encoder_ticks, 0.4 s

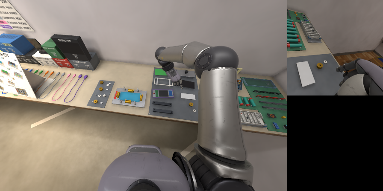R joints 120 5 25 69 132 97 10, 516 -188 136, 17 -34 -93, -89 -46 1, 60, tips 13 -10 103, 13 89 104, 5 36 62, -8 34 55. Torso joints 763. Base. Head 2 58. Camera 120 2 598, 53 2 -85, 4 -100 0
3412,2107,2336,2833,3548,3147,2163,60,13,-10,103,13,89,104,5,36,62,-8,34,55,763,0,0,2048,2076,2706

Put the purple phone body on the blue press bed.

3477,2183,2388,2992,3406,3036,1806,60,13,-10,104,13,89,104,5,37,62,-8,34,55,763,0,0,2048,2076,2706
